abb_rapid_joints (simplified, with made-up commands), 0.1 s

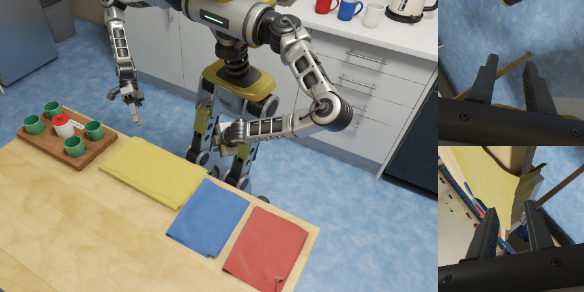R joints 47 73 -99 115 -143 -7 117, 354 -172 840, 45 74 -51, -46 -29 -84, 30. L joints 73 58 -124 122 -88 27 15, 237 113 813, -17 -61 -77, 47 64 -61, 30. Torso joints 449. Base. Camera 886 656 1691, -54 -44 -72, -64 77 1
T_ROB_R: MoveAbsJ [47.5,73.4,-99.4,115.3,-143.0,-7.0,116.7], v10, fine, tool0;
T_ROB_R: g_MoveTo 29.9;
T_ROB_L: MoveAbsJ [73.4,58.3,-124.2,122.2,-88.4,26.6,15.2], v10, fine, tool0;
T_ROB_L: g_MoveTo 30.0;
Set_torso [448.9];
Set_base [0.0,0.0,0.0];

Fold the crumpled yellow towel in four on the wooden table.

T_ROB_R: MoveAbsJ [46.6,73.1,-99.5,113.6,-143.8,-10.3,115.6], v80, fine, tool0;
T_ROB_L: MoveAbsJ [69.1,61.0,-121.5,120.6,-78.2,23.4,7.3], v200, fine, tool0;
Set_base [0.2,0.0,0.0];
